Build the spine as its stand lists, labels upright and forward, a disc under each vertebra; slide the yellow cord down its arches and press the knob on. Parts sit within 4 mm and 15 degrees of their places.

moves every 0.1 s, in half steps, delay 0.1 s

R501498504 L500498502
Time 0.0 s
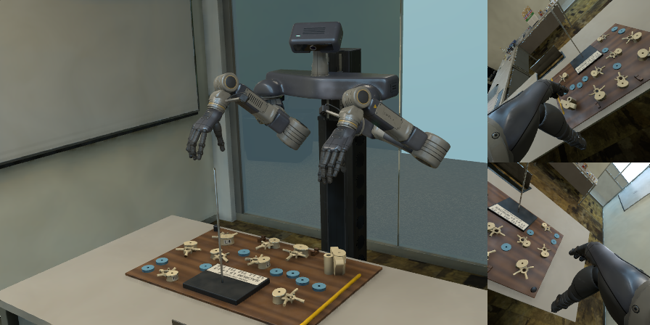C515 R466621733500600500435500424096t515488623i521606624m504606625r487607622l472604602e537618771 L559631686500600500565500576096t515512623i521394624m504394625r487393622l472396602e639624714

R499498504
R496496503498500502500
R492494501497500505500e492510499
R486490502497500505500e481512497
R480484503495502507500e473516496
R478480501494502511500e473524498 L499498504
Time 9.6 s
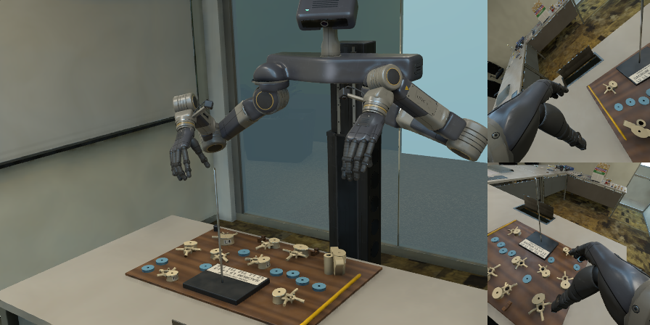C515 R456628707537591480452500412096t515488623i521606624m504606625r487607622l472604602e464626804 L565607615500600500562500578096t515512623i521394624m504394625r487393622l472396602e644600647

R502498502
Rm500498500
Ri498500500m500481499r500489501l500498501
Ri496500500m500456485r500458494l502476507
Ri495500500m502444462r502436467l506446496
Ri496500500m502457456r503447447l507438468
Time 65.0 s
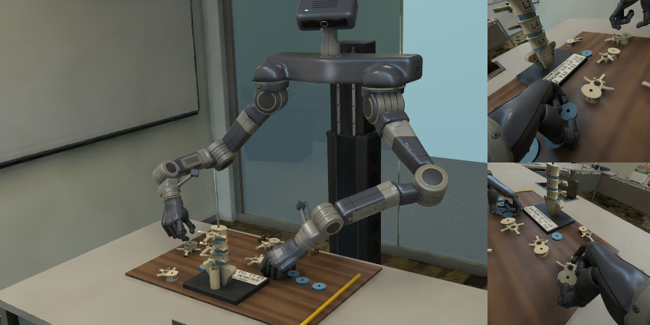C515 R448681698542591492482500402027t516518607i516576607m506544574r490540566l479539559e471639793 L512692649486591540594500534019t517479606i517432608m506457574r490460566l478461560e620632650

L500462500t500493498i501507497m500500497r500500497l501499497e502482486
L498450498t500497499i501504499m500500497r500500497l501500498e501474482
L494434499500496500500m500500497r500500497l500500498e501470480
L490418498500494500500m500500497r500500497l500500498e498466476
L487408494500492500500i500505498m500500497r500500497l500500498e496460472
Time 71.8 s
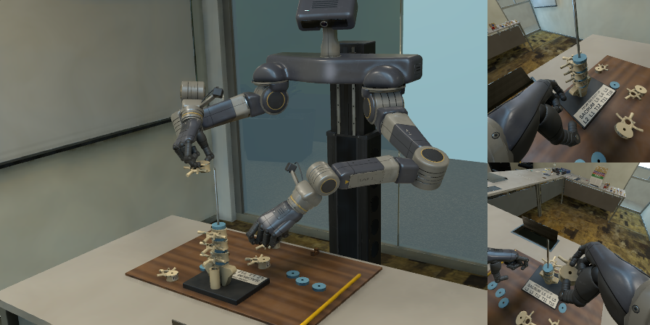C515 R468606649536591477446500416017t517525607i517568607m506545562r490543556l478542551e448597751 L510661628482591538591500542028t516483607i516423607m506457574r490460566l479461560e618618641

R531452428500512500500 L574562521500520500500
R530472435498510500500e524460435 L568562518500518500500e538534535
R526488445498508500500 L559562517500518498500e527526528
R516498461498506500500 L543556514500516498500e514524524
R510504474500504500500 L528550510500512500500e503522518
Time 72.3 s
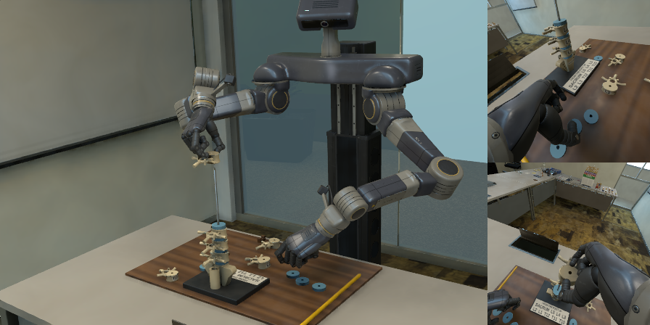C515 R474599632534591474439500421017t517525607i517568607m506545562r490543556l478542551e453588736 L526677632488591541596500528028t516483607i516423607m506457574r490460566l479461560e628626649

R504502489 L515538506
L507526505
R501498504 L503512504
hold
hold
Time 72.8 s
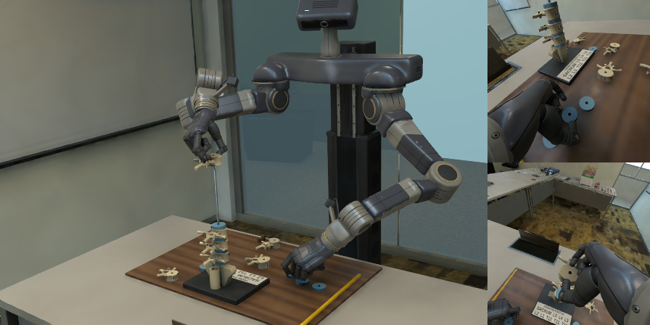C515 R475600630534591474438500421017t517525607i517568607m506545562r490543556l478542551e455587733 L529685633489591541597500524028t516483607i516423607m506457574r490460566l479461560e628631653

hold
hold
hold
R499498504 L498498502
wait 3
R501504504500494500500 L501508504
R500508502498490500500 L501516504
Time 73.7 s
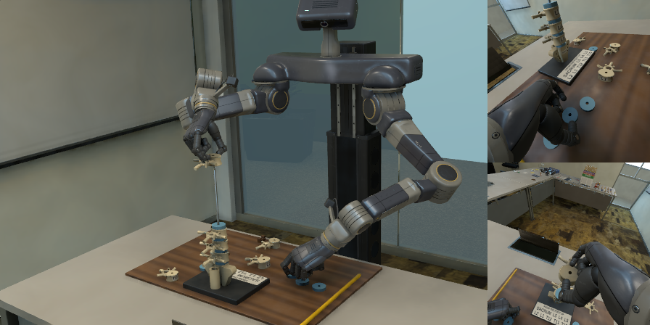C515 R475600630534591474439500421017t517525607i517568607m506545562r490543556l478542551e455588733 L529685633489591541597500524028t516483607i516423607m506457574r490460566l479461560e628631653

R500510502498492500500 L500524502
R501510504 L498526502
R501510504 L498520502
R500512502 L500512502t500495499i500504500
R500518502 L500508502t500494499i500505500
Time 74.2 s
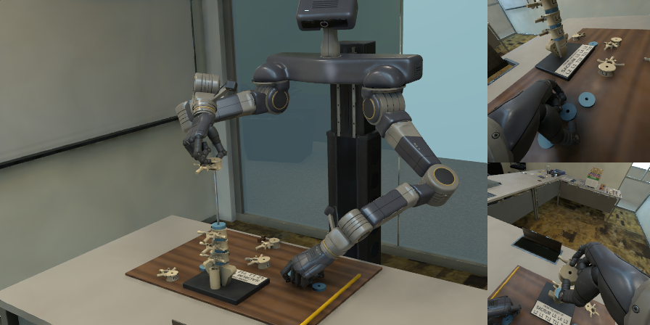C515 R475603630535590475442500418017t517525607i517568607m506545562r490543556l478542551e454590734 L529691633490591541597500524028t516483607i516423607m506457574r490460566l479461560e627633654

R501526504 L500506502
R501540504 Li500505500
R500556502 Lt500498500i500505500
R500576502e500540512
R501588504e502544512 Lt499502500i500501500
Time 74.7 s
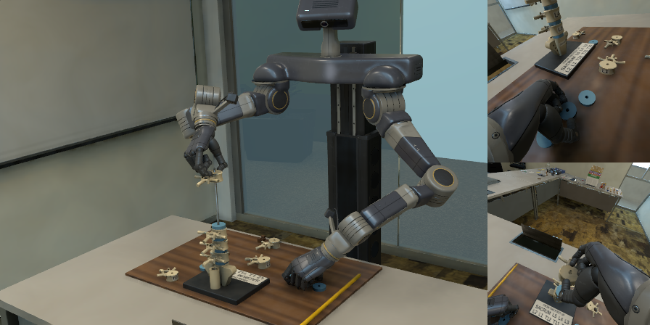C515 R475613630535590475442500418017t517525607i517568607m506545562r490543556l478542551e454597735 L529692633490591541597500524020t517478606i517430607m506457574r490460566l479461560e626634654

R501590504e504548514 Lt500497499i501504498m500500499r500500499l500499499
R501586504e508548511 L500498502t500492498i501508496m500500497r500500497l501500497
R501570504e507538509 L500486502t501488497i502511495
R501554504t500509496i502491497 L498470502t500492498i501508497m500500497r500500497l501500497
R501536504t500503499i501497499 L494454503t500494499i501507499m500500497r500500497l501500497e503478483
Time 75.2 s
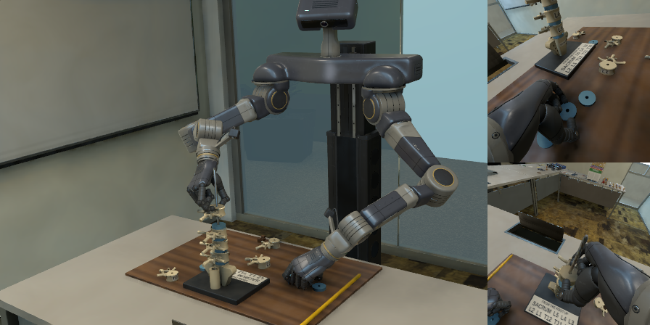C515 R475637630535590475443500418017t517525607i517568607m506545562r490543556l478542551e455610740 L529690633490591541597500524018t517477606i517432607m506457572r490460563l479461557e627633654

R500520502t500499500i500501500 L488440502500496500500t500495498i501505499m500500497e505470477
R500508502t500497500i499502500 L478426503500492500500t500495498m500500497r500500497l500500498e500468474
Rt500496500i499503500 L470414503500490500500i501506498m500500497r500500497l500500498e495464470
Rt499495500i499505500 L464408500500488500500m500500497l500500498e487458466
Rt499495500i499507501m500499505r500498504l500499502 L460404500500486500500e480454465
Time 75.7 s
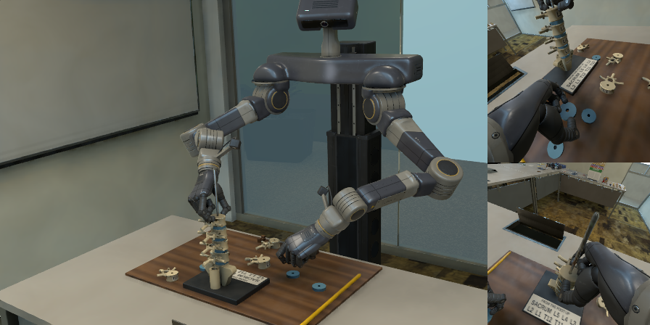C515 R475641630535590475442500418020t517522607i517569607m506545562r490543556l478542551e456612740 L524674633488591540596500529017t517476607i517431608m506457568r490460560l479461554e627626648

R499492504i499508501m500499506r500499503l501497503 L456404503500488500500m500500497r500499498l500499499e476450463
R495480507t500499500i499507501m500501507r500498507l500499504 L456406501500488500500e470450464
R484468513i499503501m500500506r500500504l500499502 L456406501500486500500e466448467
R471466525500502500500i500499500m500500505r500500503l500500502 L456404503500486502500m500499499r500499499l500499499e465446469
R467472537500510500500m500499504r500500502l501500502 L456404501500486502500e461442472
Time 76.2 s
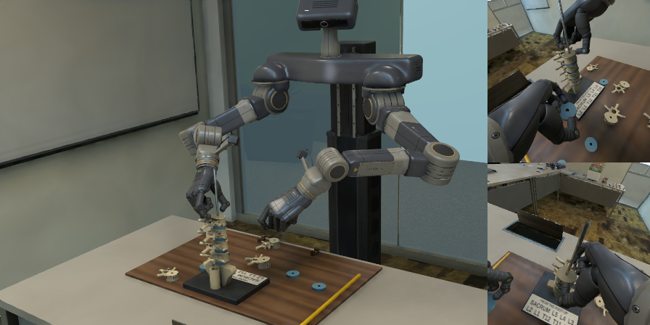C515 R473638631535591475442500418029t516518607i516578608m506545570r490541562l478540555e455610741 L512648632483591538591500541017t517476607i517431608m506457564r490460557l479460552e621612639

R473484545500520500500i500497500r500499504l501499504 L456404501500486500500e458440474
R503496544500528500500r500499503l501499503 L458404501500486500500m500499499r499499499l500499499e456440479
R532506539502534500500i500499500m500500501l500500502 L458406501500488500500e455438483
R548516533502536500500 L454408501500488500500
R549530529500534500500 L449412500500486500500
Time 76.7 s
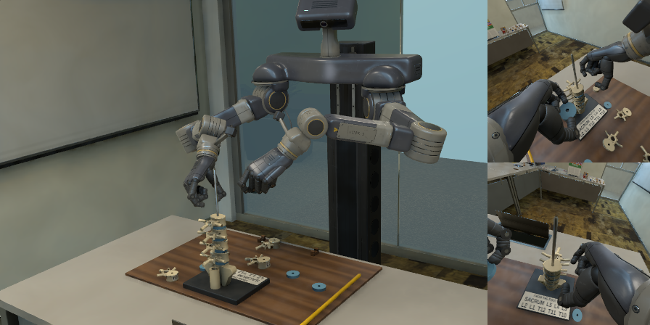C515 R471635641529591469427500432027t516518607i516575608m506544574r490540566l479539559e452611748 L499621632478591536585500552018t517476607i517431608m506455563r490458556l478459551e610595632

R544538525500534500500 L437424500500486502500
R540540524500536500500 L429440501500488502500e423454502
R540542524500536500500 L431464501500490500500e430462507
R538542524500536500500e526522470 L437484500500492500500i501507498r500499500
R538544522500536500500 L453496499498494500500t500494497i501508497
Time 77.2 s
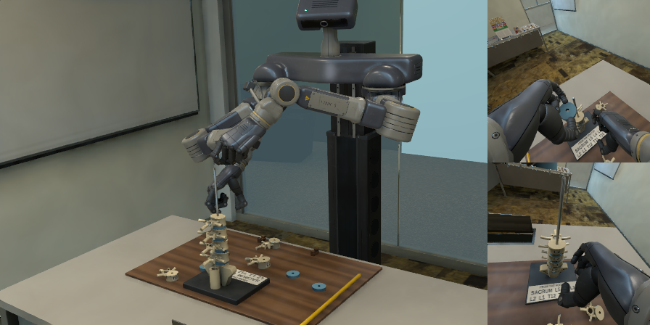C515 R483646648516590460407500463027t516518607i516575608m506544574r490540566l478539559e459619741 L480603631474591534578500562018t517476607i517431608m506455562r490458556l478458551e588580633

R538544520500534500500 L470502501498496500500t500496498i501506498
R538546522502534500500 L486502502
R538544522502536500500 L498500502t499496498
R538544520500536502500e545524467
R536546521500536502500e546522469
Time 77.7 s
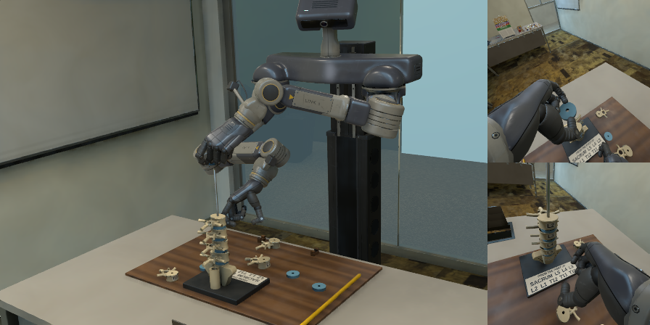C515 R492657653503591458400500493027t516518607i516576608m506544574r490540566l478539559e468626734 L474603631473591533577500564018t517476607i517431608m506455562r490457556l478458551e584579633

R534548521500534500500e547526474
R531548519500534500500e549528478
R529548518500534500500e550524480 L500498502
R526546514500532500500
R520540511500526500500
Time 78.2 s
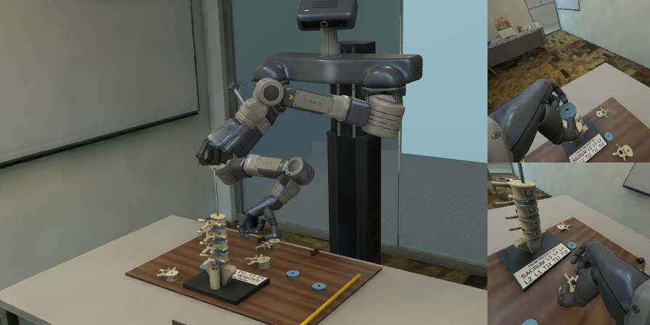C515 R500671658488590459404500526027t516518607i516576608m506544574r490540566l478539559e481633727 L474603631473591532577500564018t517476606i517431608m506455562r490457556l478458551e584579633

R512534510500520500500
R507530507500512498500
R505524505
R503512504
R500502502
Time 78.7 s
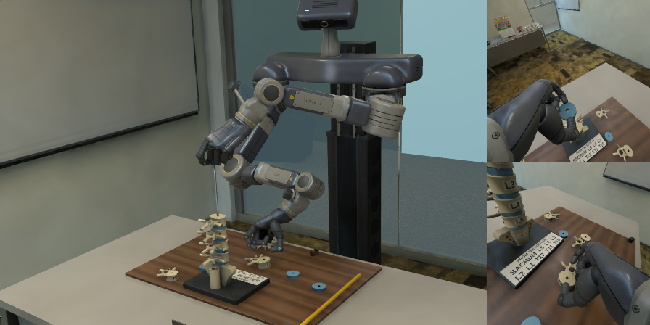C515 R504680660483591461409500541027t516518607i516575608m506544574r490540566l478539559e488637726 L474603631473591532577500564018t517476606i517431608m506455562r490457556l478458551e584579633

hold
hold
R500508500503498506500 L499504504
R500520500506498511500 L497508505
R500526502504498510500 L498510502
R500526502501498504500 L500510502
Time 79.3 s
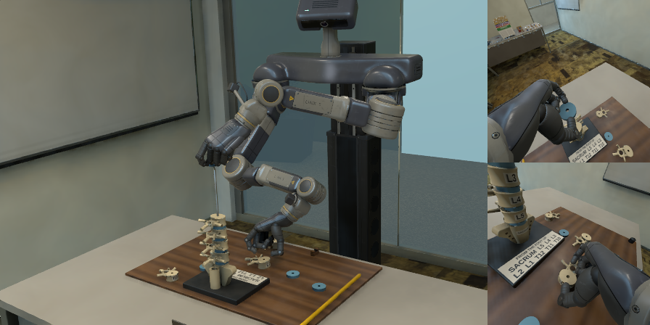C515 R503684660478591464409494540027t516518607i516575608m506544574r490540566l478539559e490638725 L474605631473591532577500564018t517476606i517431608m506455562r490457556l478458551e584580633

R500520502 L501512504
R500514502t501504500i501496500e500498498 L501512504
R500508502t501505500i501495500 L500520502
Ri501495500 L500532502
Ri499500500 L500552502
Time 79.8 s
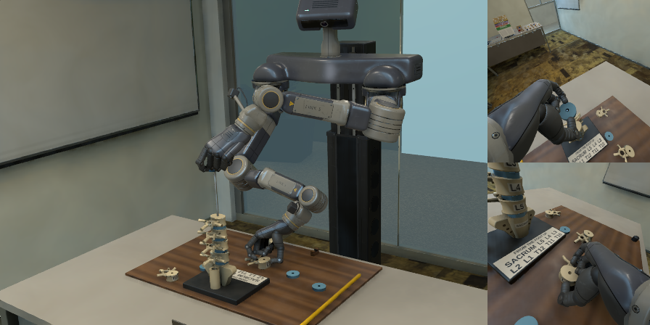C515 R503688660478590463408493540022t517521607i517573608m506544574r490540566l478539559e491638726 L474610631473591532577500564018t517476606i517431608m506455562r490457556l478458551e585584633

Rt499499499i500497499l501500500 L500570502e508534499
Rt499501499i500496499m500500498r500500498l501500499 L500584502e510540500
Rt500502499i501494499m500500497r500500497l501500498 L502588502e504546501
Rt501504499i501495499l500500497 L502578502e505546503
R501498504t501505499i501495499m500500497r500500497 L501562504t500497499i501505499e501536504
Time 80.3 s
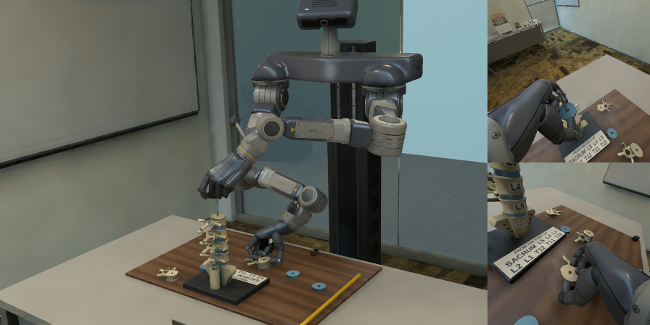C515 R503688660478590463408494540019t517523606i517569606m506544572r490540564l479539558e491638725 L474631631473591533577500564018t517476606i517431608m506455562r490457556l478458551e587595633

R500486502t500506499i500495499m500500497r500500497l501500498 L499540504t500499500i500502500e501522504
R498472502t500506499i501494499m500500497l501501498 L500524502t500501500i500499500e498512502
R498456498500494500500t500507498i501493498m500500497r500500497l501501498 L500510502t500502500i500498500
R495444497500488500500t501508498i501492498m500500497l500501498 Lt500504500i500497499
R491430495498480500500t501509497i501491497m500500497r500501497l500500498 L501498504t498505500i499496499
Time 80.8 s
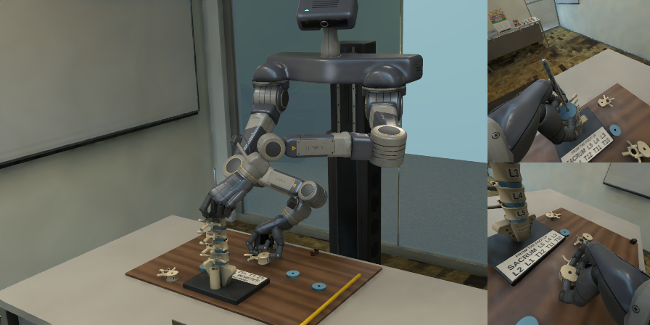C515 R503683660479591463408494538017t516524607i517568607m506544568r490540560l479540555e489637725 L474639631473591532577500564020t517477607i517430608m506455562r490457556l478458551e587598634

R489422494500472500500m500500497l500500498e454470503 L501496504t499506500i499493499m500501505r500500503l500501504
R486418490500466500500t501510496m500500497r500501498l500501498e448462502 L502488502t499504500i499495500m500502507r500501504l500501503
R486414488500464500500t502511496i502489496m500501498r500501498e448460504 L504478497t500502500m500502508r500502507l501502506
R486414488500464500500t501512495i502488495m500501498r500501499e450460506 L514470488m500500506l500500503
R486414486500464500500t501513496i502487495r500501499e453458509 L527470476m500500505r500499503l500500503
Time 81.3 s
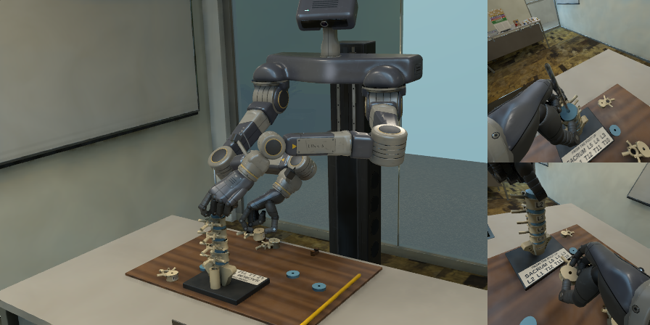C515 R500659656491591458401494508016t517525607i517568608m506544564r490541557l478541552e475626726 L474636630473591532577500564029t516484607i516423607m506457570r490459561l478460555e588596633

R486414486500464500500t501513495i502487494r500502499e455456511 L545486467r500500502l500500502
R486414486500464500500e455456513 L563508464500502500500m500500502r500500502
R486414486500464500500e456456517 L577532474500504500500r500501503
R486412486498464500500e460456518 L583548487500506500500r500500501l501500501
R484412486498464500500e465458520 L583558497500506500500r500501501
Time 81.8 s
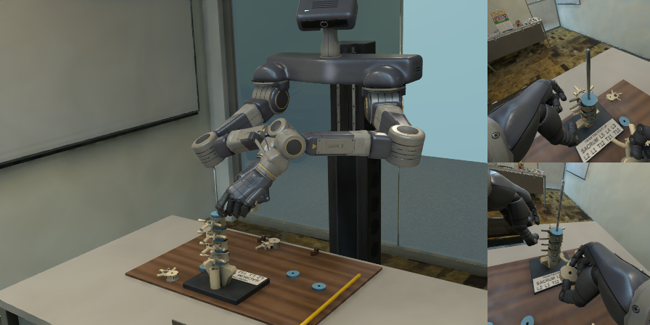C515 R497638652504591458403494477017t516525607i517567608m506545563r490543556l478541551e465616729 L488637622473591533578500563029t516484607i516423608m506457574r490459565l478460558e600599632

R484414486500464500500e467460519 L580560504500506500500
R484414488500462500500e474460516 L578560506500506500500l500501501
R484414486500464500500e476462516 L580562504500506500500
R483414484500464500500e481464511 L580562504
R481416483500464500500e485464508 L578562506502504500500
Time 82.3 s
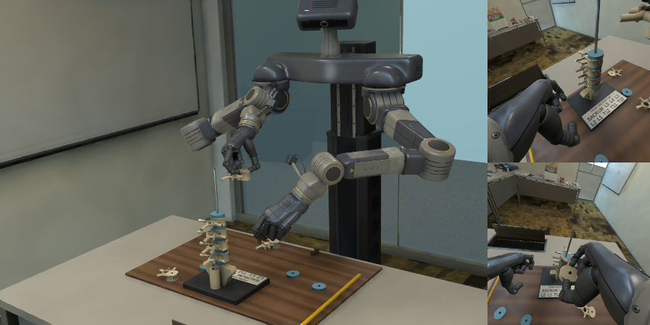C515 R493614648518591462417494445017t516525607i517567608m506545563r490543556l478541551e457604733 L510654622475591534581501558029t516484607i516423608m506457574r490460566l478461559e621611638

R476422477498464498500e489466506 L578562506500506498500
R467434469498464498500e492472503 L578562504500506498500
R455468458498464500500e498490500 L569564503500506500500
R448498449498466500500 L561564503500506500500
R450514453500472500500 L547558503
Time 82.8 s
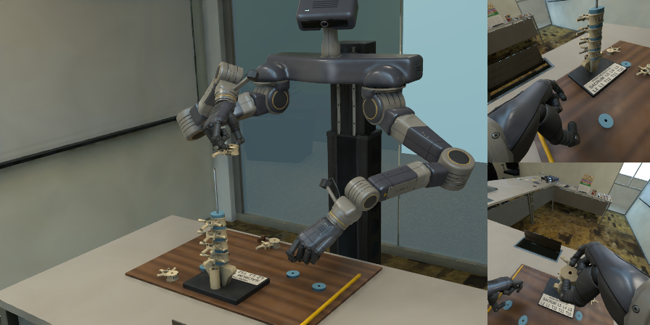C515 R484597639532590471443494418017t516525607i517567608m506545563r490543556l478541551e455597734 L533673623476590535584501554029t516484607i516423608m506457574r490460566l478461560e638624653

R460514462500476500500 L531550503500502498500
R471510472498484500500 L517538503
R481508483498492500500 L509526503
R491504493 L502512502
Le497496492
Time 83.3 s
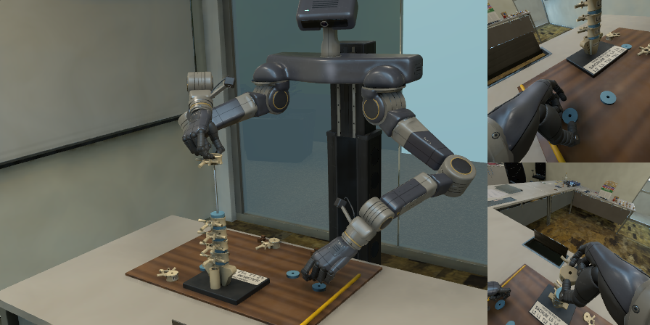C515 R476600630536590477457494410017t516525607i517567608m506545563r490543556l478541551e457598732 L539684623477591536585500553029t516484607i516423608m506457574r490460566l478461560e639629658

L500498502
hold
L500500502
R500500502500502502500 L500508502
R500500502500504502500 L498516502
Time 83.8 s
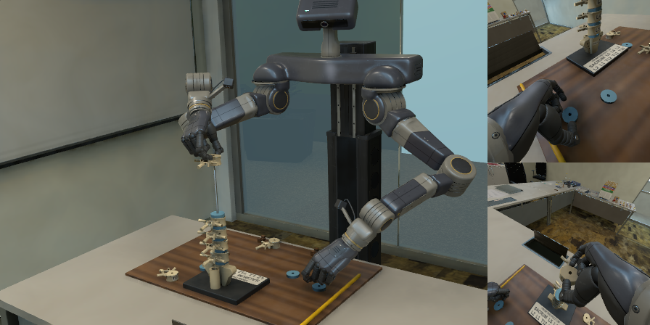C515 R475600630536590477457494410017t516525607i517567608m506545563r490543556l478541551e457598731 L539685623478591536585500553029t516484607i516423608m506457574r490460566l478461560e639628657

R500500502500508500500 L498522502
R500502502500510500500 L500526502
R501506504500508500500 L500520502
R501506504 L500512502t500497500i500504500
R500508502500502500500e499502504 L500508502t501495499i501505500
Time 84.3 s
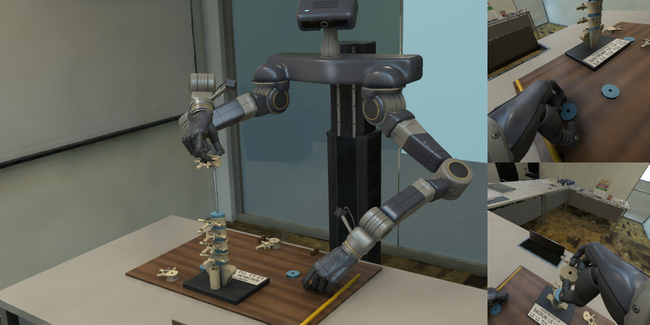C515 R475601629534591475451494413017t516525607i517567608m506545563r490543556l478541551e457598731 L539691623478591536585500553029t516484607i516423608m506457574r490460566l478461560e638631659

R500510502e499502504 L499506504
R501510504e499506504 Lt501496500i501505500
R501512504 L500500502i500505500
R500520502 Li500505500
R500530502 Lt499500500i500501500
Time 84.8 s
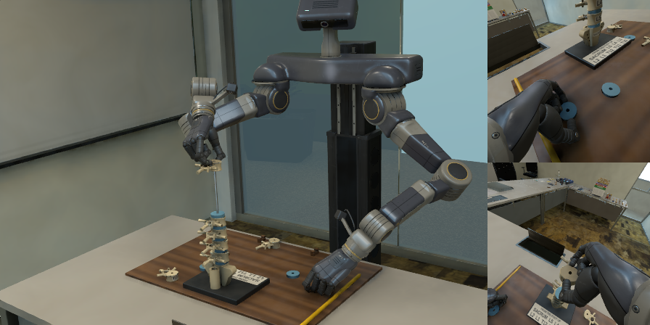C515 R475604630534591474450494413017t516525607i517567608m506545563r490543556l478541551e456600733 L539692623478591536585500553021t517479607i517430608m506457574r490460566l478461560e637632659

R500548502 Lt499495499i501505498m500500498r500499498l501499498
R498564502 L500498502t500490497i502509496m500500497r500500497
R498578502e505546519 L498486502t500488497i502511495m500500497l501499497
R501584504e505546521 L496470503t500490497m500500497r500500497
R501574504e507542517 L490452504t500493498i501507498m500500497r500500497l500500498
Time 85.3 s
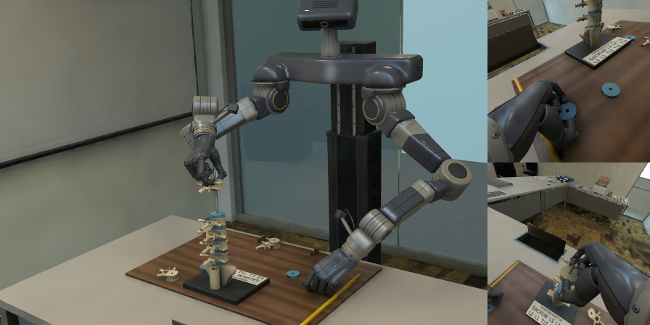C515 R475619629534591475450494413017t516525607i517567608m506545563r490543556l478541551e457609736 L539691623478591536585500553018t517478606i518432607m506457571r490460564l479460557e637631659

R500558502t502510497i502490496e508534513 L485438504t500494498i500505499m500500497r500500497l500500498e502470475
R500538502t501503499i501496499e505522507 L470422505500498500500m500500497r500500497l500500498e497460466
R501522504t500499500i500501500e505512505 L460410506500496500500t500495498i501506498m500500497r500500497l500499498e490458461
R501510504t499498500i499502500 L453406509500496500500m500500497l500499498e479454457
Rt499496500i499504500 L447406510500496502500m500500497r500499497l500499498e471454456
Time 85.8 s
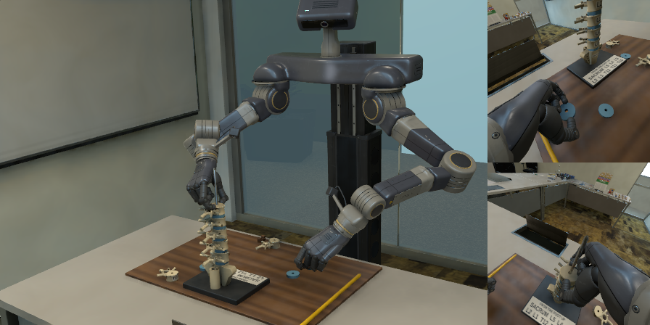C515 R475633629534591474450494413017t517524607i517568608m506545563r490543556l478541551e459617739 L533673623477591535584500554017t517476607i517431608m506456567r490460560l479460554e637622652

Rt499495500i499504500 L445406511e465452455
R498500502t500495499i499508500m500499505r500498504l500499502 L445406509500496500500e459448456
R498490502i499508501m500499506r500499503l501498505 L443406509500496500500m500499499r500499499l500499499e455448458
R495480505t500499500i499507501m500501507r500498507l500499504 L445406509500496500500e452446463
R482470513i500501500m500500506r500500504 L445406511500496500500e450446467
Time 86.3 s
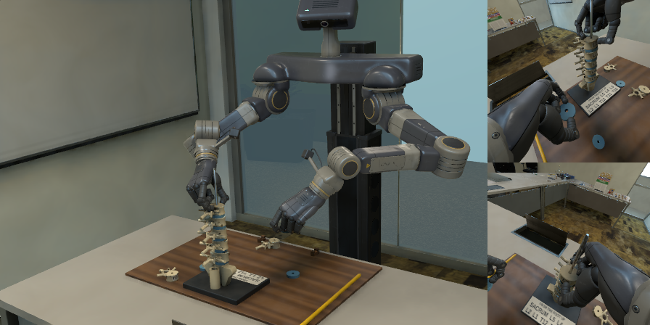C515 R475633630534591475450494413026t516518606i516576607m506544566r490542558l478540553e459616739 L517647625476591534582500557017t517476607i517431608m506456564r490459557l478459552e628608640

R469468525498502500500i500498500m500500505r500500504l500500502 L445406511500496502500m500499499r499498499e443444470
R473488547500506500500m500499504r500500502 L445408511500496502500e441442475
R484512567500512500500r500500502 L445406511500496500500
R512536577500516500500l500500502 L443408509500496500500
R538548577500518500500r500500502 L439412510500496500500
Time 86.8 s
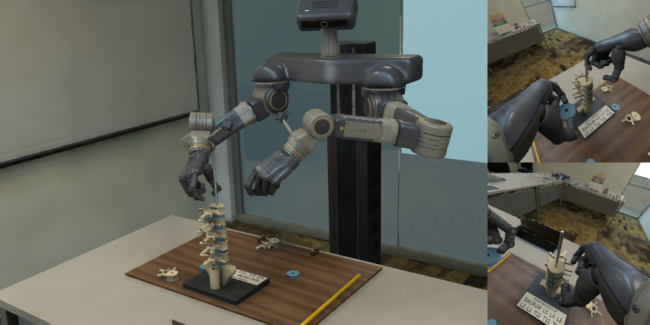C515 R469630639532591473446494416027t516518607i516576608m506544574r490541564l478540557e456618747 L502622627474591534580500560018t517476607i517431608m506455563r490457556l478458551e613592632

R554552575500520500500e521556553 L431424511500496500500e422446496
R560554572500520500500r500499501l501500501e528554548 L423440512500496502500e417452503
R559554570502520500500e535558543 L425464512500496502500
R559554570502520500500e543560542 L433484511498496500500i501507497
R559554570502520500500l500499501e552558545 L451496508t500494498i501509497
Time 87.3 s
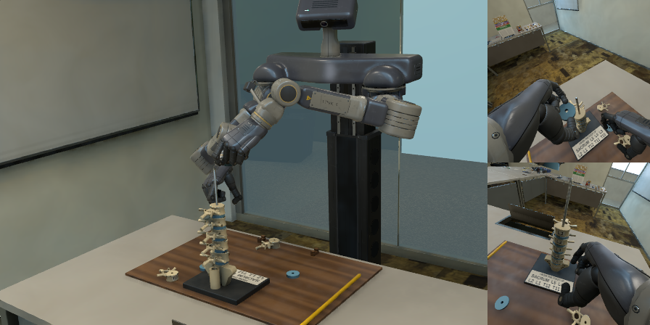C515 R484645660526590466430493429026t516518607i516576608m506544574r490541566l479540559e465638764 L480603630473590533577500563018t517476607i517431608m506455562r490457556l478458551e589578633

R559554570502518500500e558556550 L469500507t500496498i501507498
R561554569500518500500e563552553 L486502502
R559554570500520500500e563544555
R559552570502520500500e549528553 L502500502
R559554568502518502500e523508543
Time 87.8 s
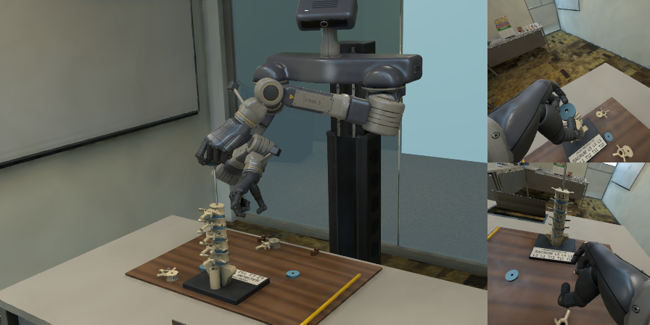C515 R498659677520590462419494442026t516518607i516576608m506544574r490540566l479539560e479650777 L474603631473591532577500564018t517476607i517431608m506455562r490457556l478458551e585578633

R553558565502518502500e499496531
R547560557502518500500
R537560545502514500500
R527554532502510500500e485492496
R513542520502506500500e482490489
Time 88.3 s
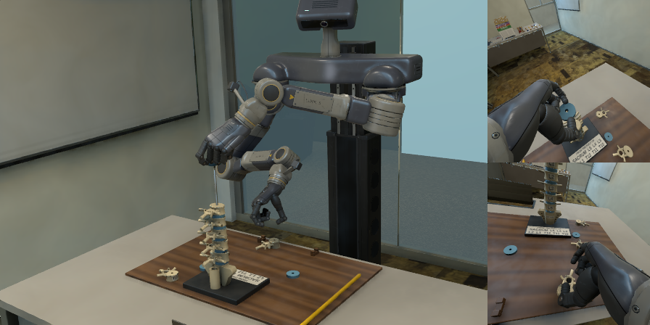C515 R512674693513590459410494457026t516518607i516576608m506544574r490540566l479539560e481649784 L474603631473591532577500564018t517476607i517431608m506455562r490457556l478458551e585578633

R505528509e482490489
R503514504
hold
R502500502
hold
